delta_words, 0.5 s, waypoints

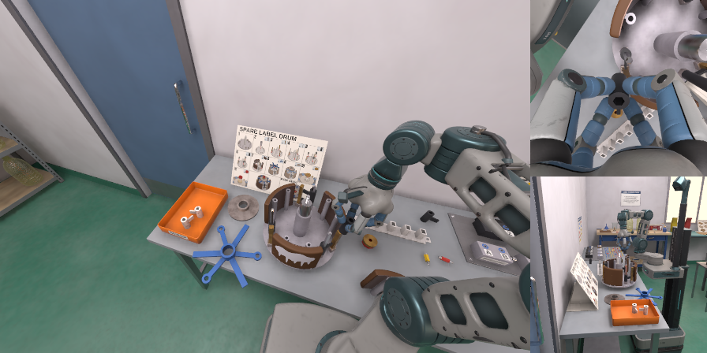R 238 470 289, -12 99 -4, 38 8 92, 20, tips 0 -19 156, 20 0 156, 0 19 156, -19 0 157. Base. Camera 739, 0 71 70, 100 0 0

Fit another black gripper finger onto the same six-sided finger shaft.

R left 39 down 9 away 3 tipaway 2 ccw 2 tipright 7 close 15t500513494i480500489m500479488r521500488 B500500500
